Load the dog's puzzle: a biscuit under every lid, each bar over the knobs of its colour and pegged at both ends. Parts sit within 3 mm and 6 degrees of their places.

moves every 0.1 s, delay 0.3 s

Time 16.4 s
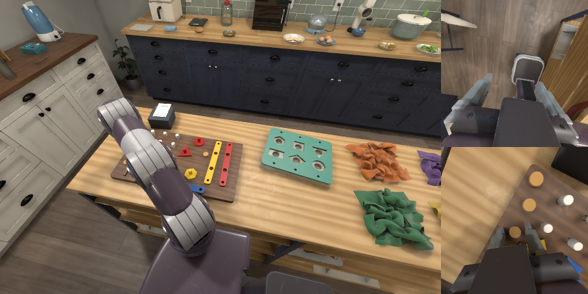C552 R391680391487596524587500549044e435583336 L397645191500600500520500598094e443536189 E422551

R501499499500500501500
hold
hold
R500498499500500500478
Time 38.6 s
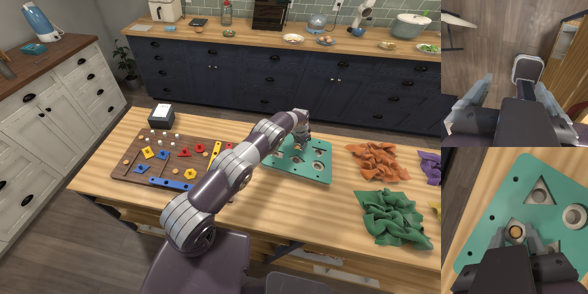C552 R602678393538591515537500407044e536603337 L396645190500600500520500598094e442537189 E422551

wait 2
R498492500
R495485500
R485475501500497500500
R473469501500494500500
R459471503500492500500
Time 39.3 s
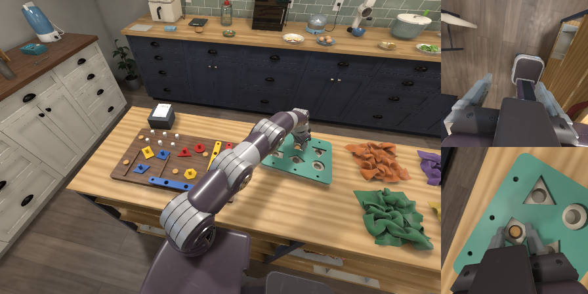C552 R602676393538591515537500407044e535600337 L396645190500600500520500598094e442537189 E422551

R449477504500490501500
R443484504499489501500
R442490504499489501500
R440494505499488501500
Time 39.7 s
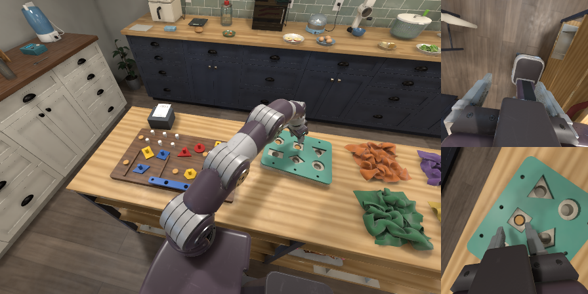C552 R589666394537591518545500411044e527581336 L396645190500600500520500598094e442537189 E422551

R440496505500488502500
R440498504500488502500
R439499504499489501500
R439500505499488501500
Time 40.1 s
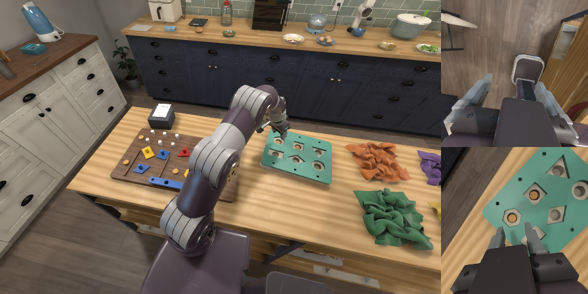C552 R566662396533592523559499419044e515569334 L397645190500600500520500598094e442537189 E422551

R439500505499488501500
R440500504499488501500
R441500504500488502500
R440500504500488502500
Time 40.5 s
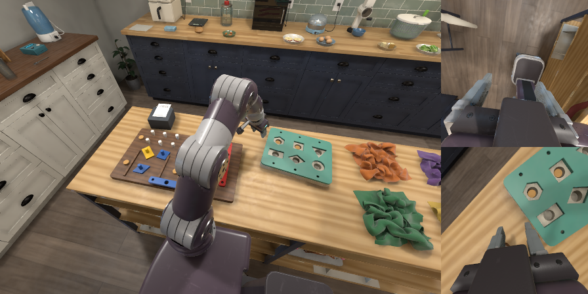C552 R542662398528592528571499430044e503563334 L397645190500600500520500598094e443537189 E422551

R439499504500488501500
R440500504499488501500e474494503 Le500501500
R439500504499488501500
R440500504499488501500
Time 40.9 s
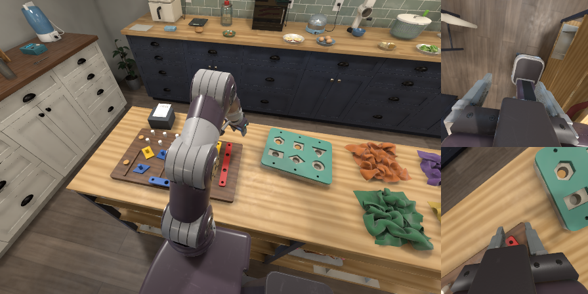C552 R518662400522592531582500443044e492560333 L397645190500600500520500598094e443537189 E422551

R439500504500488501500
R439499503500488501500
R440499503500488501500
R440499504499488501500
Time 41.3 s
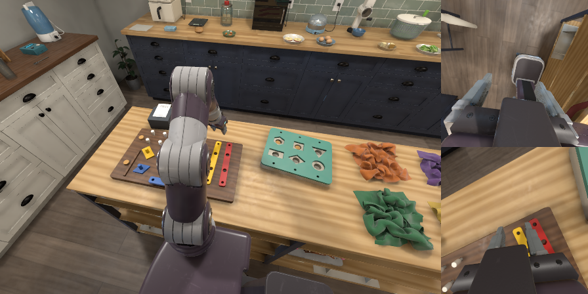C552 R493662402517593533590499457044e481559334 L397645191500600500520500598094e443537189 E422551

R440500504499488501500
R440500504499488501500
R441500503500488501500
R440499503500488501500
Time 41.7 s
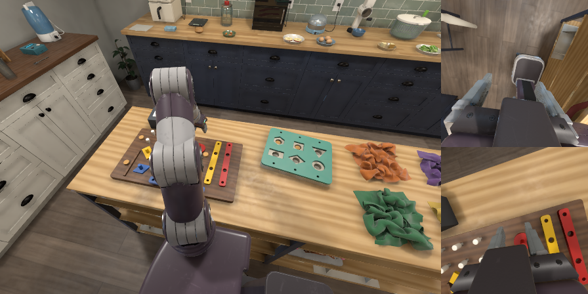C552 R469662403511593535596499473044e470560335 L397645191500600500520500598094e443537189 E422551

R439499503500488501500
R441499503500488501500
R440500503500488501500
R441501503499488501500
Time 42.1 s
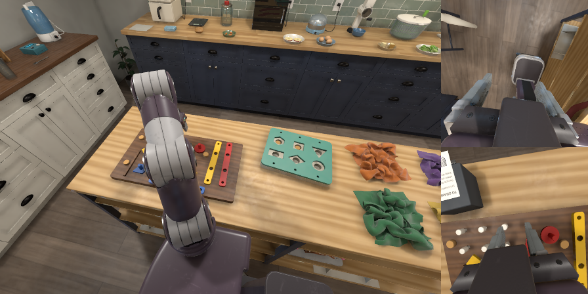C552 R445662405505593535599499489044e460564336 L397645191500600500520500598094e443537189 E422551

R440501503499488501500
R441502503500488501500
R443505503500488501500
R449508502500489501500
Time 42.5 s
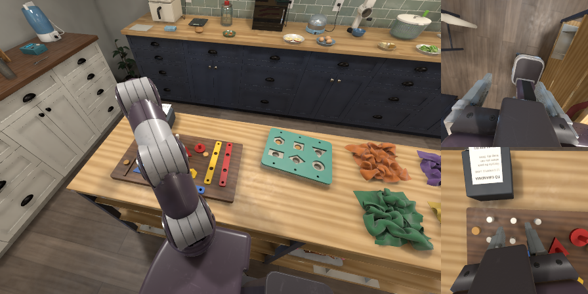C552 R420663406499594535600499505044e448571337 L397646191500600500520500598094e443537189 E422551

R458510501500491501500
R473510500
R486509500501497501500
R495505500
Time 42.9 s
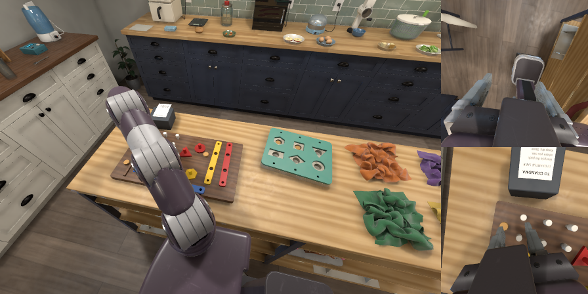C552 R399665408494594533598499521044e439582339 L397646191500600500520500598094e443537189 E422551

hold
hold
hold
hold
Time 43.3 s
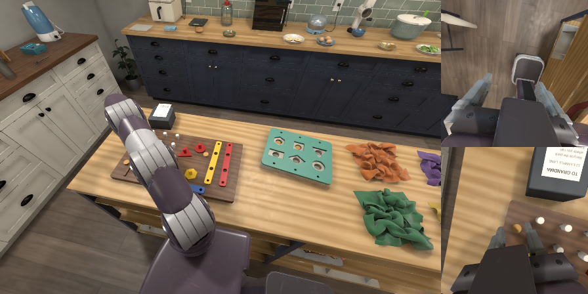C552 R393669408492594533597500524044e437586339 L397646190500600500520500598094e444537189 E422551

hold
R503498499
hold
hold
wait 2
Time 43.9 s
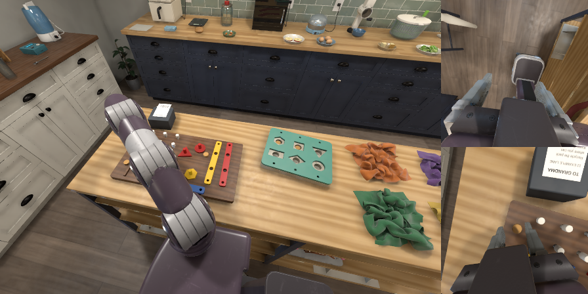C552 R393669408492594533597500524044e437585339 L397646190500600500520500598094e443537189 E422551

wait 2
R501503498
R501507498
R501514498
R501519498499500500500
R501521498
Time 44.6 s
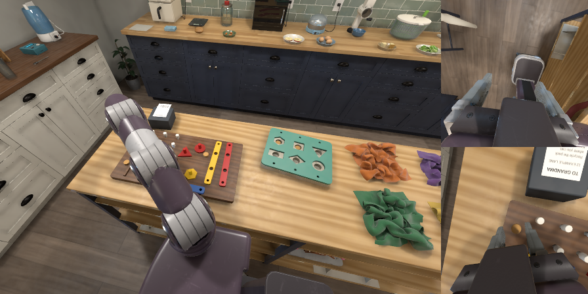C552 R393670408491594534597500524044e437586339 L397646191500600500520500598094e443537189 E422551

R501518499
R501512499
R501506499
R501502499
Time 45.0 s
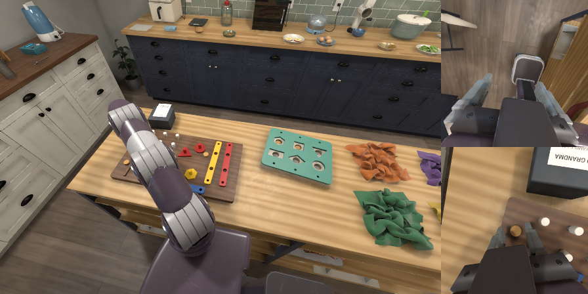C552 R394679408492594532597500524044e436592341 L397646190500600500520500598094e443537189 E422551

hold
hold
hold
R501498499501500500478
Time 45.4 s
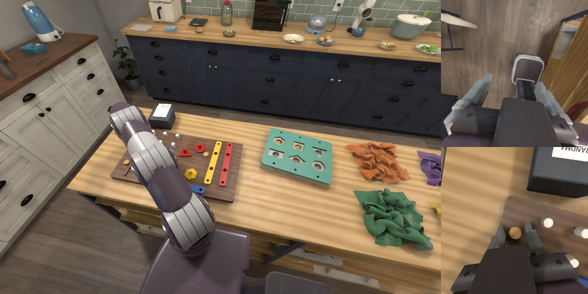C552 R394681408492594533597500524044e436593341 L397646190500600500520500598094e443537189 E422551

hold
hold
hold
hold
hold
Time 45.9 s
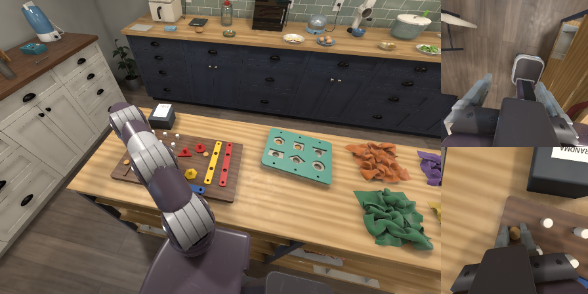C552 R394681408492594533597500524025e436593341 L397646190500600500520500598094e443537189 E422551

R500492499
R502484498
R509472497500502500500
R518464496500505500500
R533464494500510500500
R546471492499513500500
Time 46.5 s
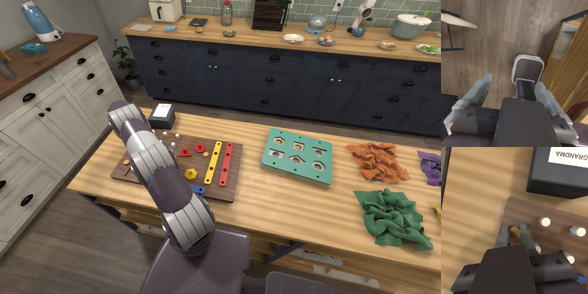C552 R395675407492594533597500523025e437588340 L397646190500600500520500598094e444537189 E422551

R554478490499516500500
R557485489500517500500
R559491489500518499500
R560494489499518499500
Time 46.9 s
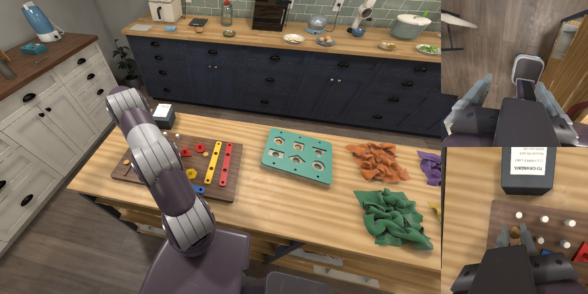C552 R411663405497594534600501507025e446573336 L397646191500600500520500598094e443537189 E422551

R560497489499518499500
R560498488500518500500
R560499488500518500500
R560499488500517499500
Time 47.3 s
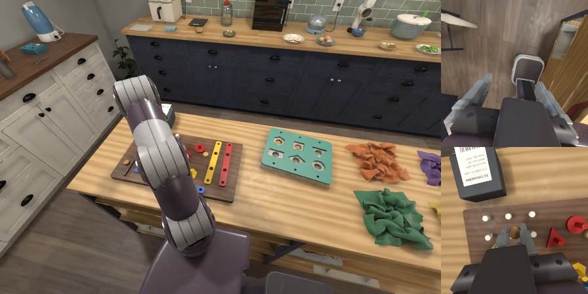C552 R435661401506594534598501482025e456564333 L397646191500600500520500598094e443537189 E422551

R560499488499517499500
R560499488499518499500e524490499 Le500501500
R559499488500518499500
R559500488500518499500
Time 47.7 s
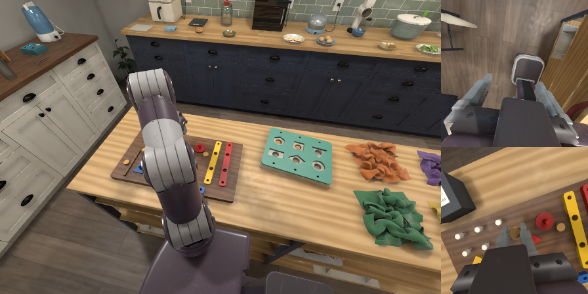C552 R460661397513594531591501458025e467559331 L397646191500600500520500598094e443537189 E422551

R560499488500518499500
R560499488500518499500
R559499488500518500500
R559499487500518500500
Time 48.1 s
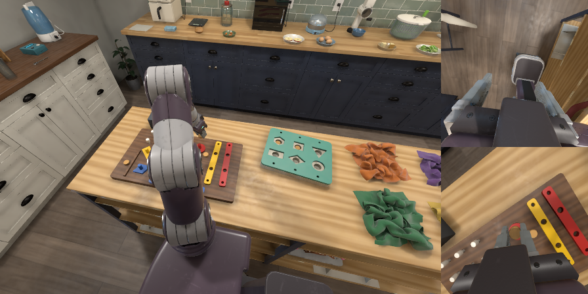C552 R484661392521594526578500437025e477556330 L397646191500600500520500598094e443538189 E422551

R559499487500518499500
R559499488500518499500
R559499488500518499500
R559499487500518499500
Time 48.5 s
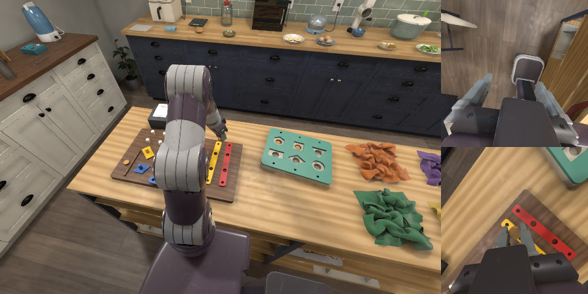C552 R507661388526594520560501420025e487556329 L397646191500600500520500598094e443538189 E422551

R559499487500518499500
R558499487500517499500
R559498487500517499500
R558499488500518499500
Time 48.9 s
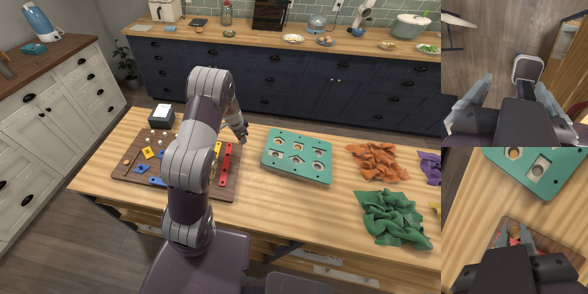C552 R531661383531594513538501407025e498558329 L397646191500600500520500598094e443538189 E422551

R558500487500518499500
R557500487500518499500
R558502487500518499500
R558504487500518499500
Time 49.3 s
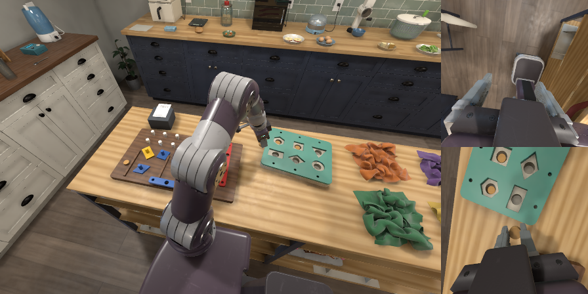C552 R555661379533594505514500401025e510563330 L397646191500600500520500598094e443538189 E422551

R557509487500517499500
R554513488500516499500
R544518489500514499500
R533521492500511499500
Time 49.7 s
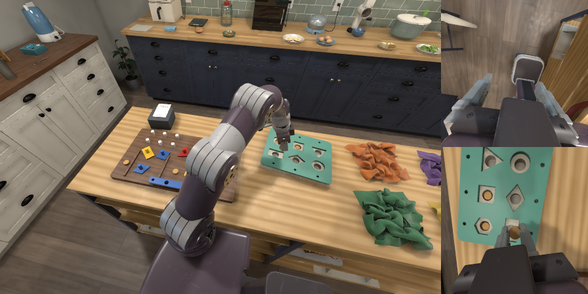C552 R579663374533594496489500401025e523572331 L397646191500600500520500598094e443538189 E422551

R518519495
R508515497500502499500
R501507499
hold
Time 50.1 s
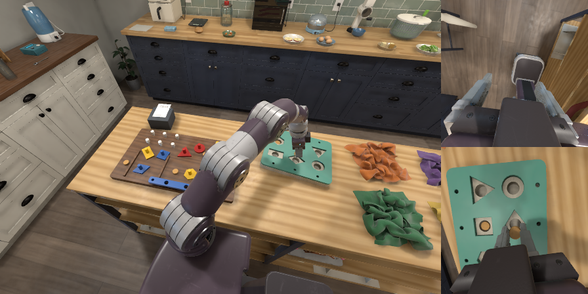C552 R593671371532594491474500404025e532585332 L396645190500600500520500598094e442538189 E422551

hold
hold
hold
hold
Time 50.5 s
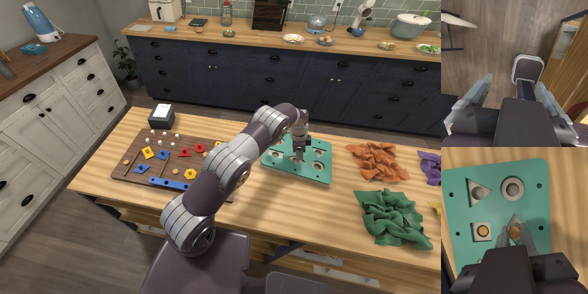C552 R594673371532594491473500404025e533587333 L396646190500600500520500598094e442538189 E422551

R498499500
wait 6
R499501499
R499504499
R499508499
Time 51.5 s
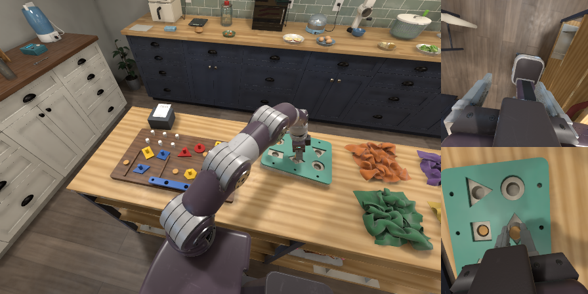C552 R593674371532594491474500404025e532587333 L396646190500600500520500598094e442538189 E422551

R499510499
R499509499
R499505499
hold
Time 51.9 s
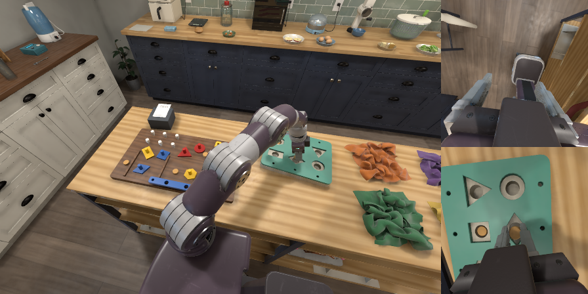C552 R593677371532594491474500404025e533589333 L396646190500600500520500598094e442538189 E422551

hold
R498499499
hold
R499499499500501500519
hold
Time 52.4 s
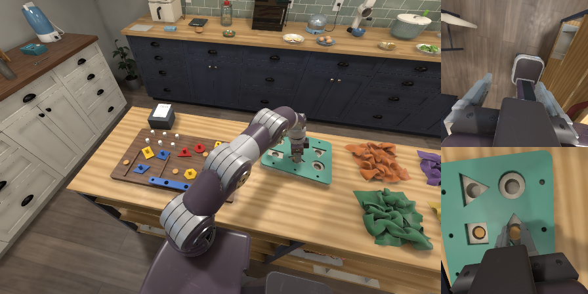C552 R593678371532594491473500404025e533589333 L396646190500600500520500598094e442538189 E422551

hold
hold
hold
hold
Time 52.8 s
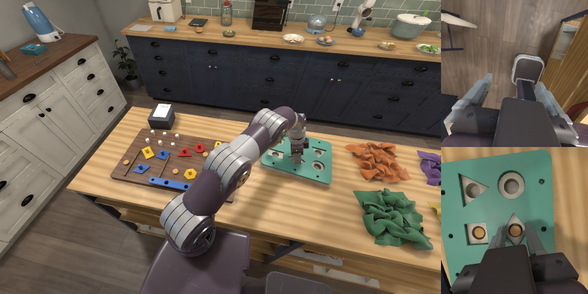C552 R593679371532594490473500404044e533590333 L396646190500600500520500598094e442538189 E422551

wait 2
R498493500500499500500
R496486500500498500500
R487477502501495500500
R477471505501490500500
R466472508500485500500
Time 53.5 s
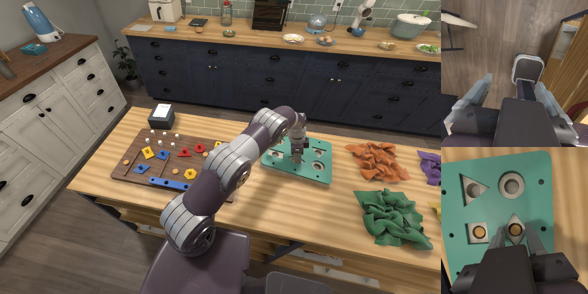C552 R593676371532594491474500403044e532588333 L396645190500600500520500598094e442538189 E422551

R459478509500482501500
R456486509500481501500
R455490509500481502500
R454493508499481502500
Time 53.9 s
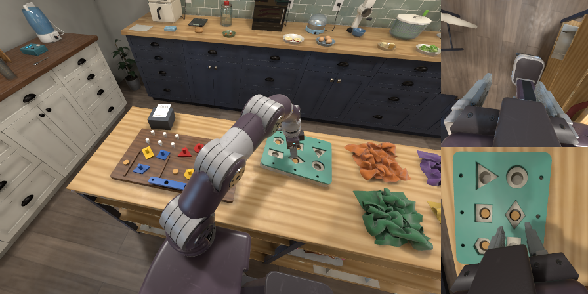C552 R580666374534594498493501400044e524574331 L397646191500600500520500598094e443538189 E422551

R454495508499481502500
R455497507500481501500
R454498507500481501500
R454498506500481502500
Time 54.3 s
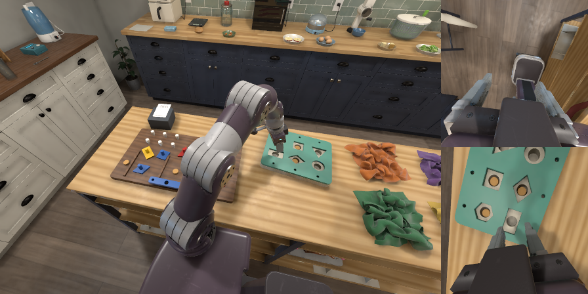C552 R562663378532595506520500402044e514565329 L397646191500600500520500598094e443538189 E422551

R454499505499480502500
R454500505499480502500
R453500505500480501500
R454499504500481501500
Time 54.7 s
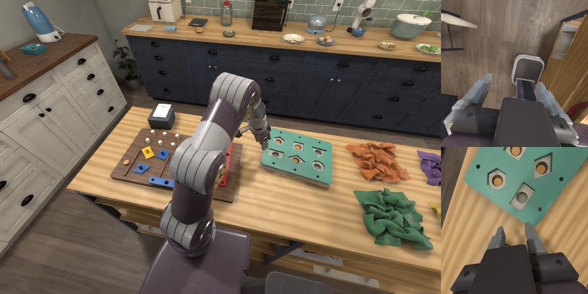C552 R544663381528595514546500411044e506560328 L397646191500600500520500598094e443538189 E422551

R453499503500480502500
R453500503499480502500
R454500502499481501500
R453500502499480501500
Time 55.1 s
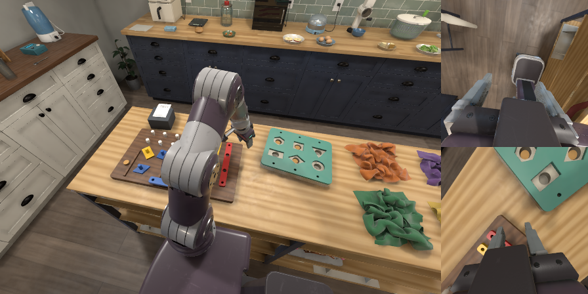C552 R525663382522595521569500428044e498556327 L397646191500600500520500598094e443538189 E422551

R453500501499480501500
R454499500500481501500
R453499500499480501500
R453500499499480502500
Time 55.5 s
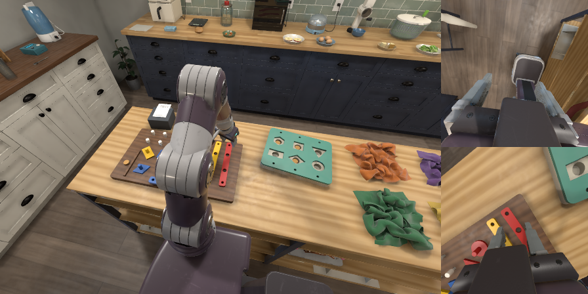C552 R506663383515596524586499449044e490554326 L397646191500600500520500598094e443538189 E422551

R453500499499480502500
R453500498499481501500
R454500497499481501500
R454500496499480501500
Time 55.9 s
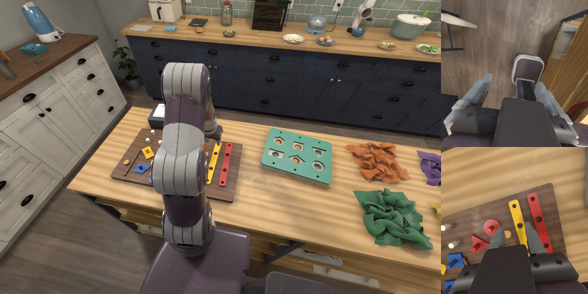C552 R487663383507596526597500475044e483553326 L397646191500600500520500598094e443538189 E422551

R454500496499480501500
R453500496499480501500
R453499495499481501500
R453499495500480501500
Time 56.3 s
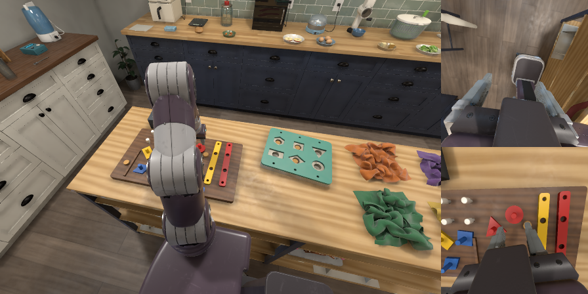C552 R468663382499597526600500503044e475553325 L397646191500600500520500598094e443538189 E422551

R454499494500480500500
R454499493499480500500
R454499493499481501500
R454499493499481501500
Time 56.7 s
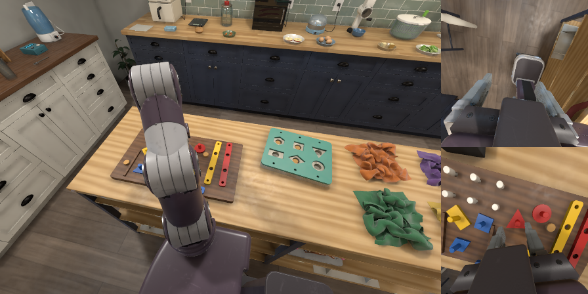C552 R450663380493597524595500530044e467553325 L397646191500600500520500598094e443538189 E422551

R454500492499480500500
R455499491499480500500
R455500490499480500500
R455500490500480501500
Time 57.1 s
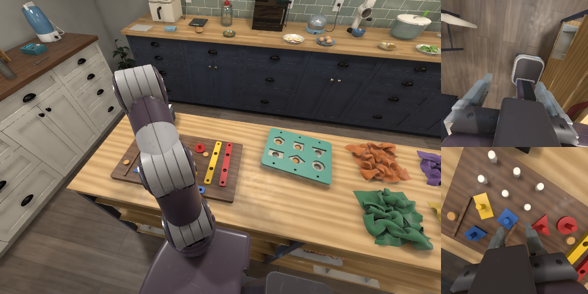C552 R431663377487597520584500555044e459555325 L397646191500600500520500598094e443538189 E422551

R455500490500481501500
R456501490499480500500
R456502489499480500500
R457503488500481500500
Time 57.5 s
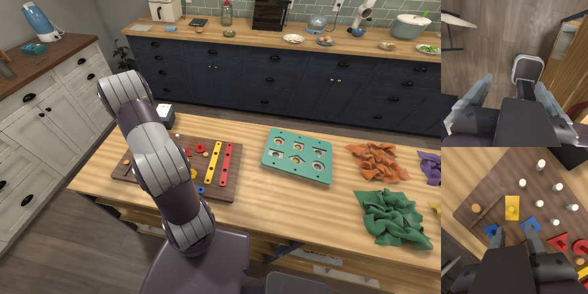C552 R413663373483597515565500576044e451559325 L397646191500600500520500598094e443538189 E422551

R457504488500481500500
R463507489500483500500
R470509491500486500500
R481509494500491501500
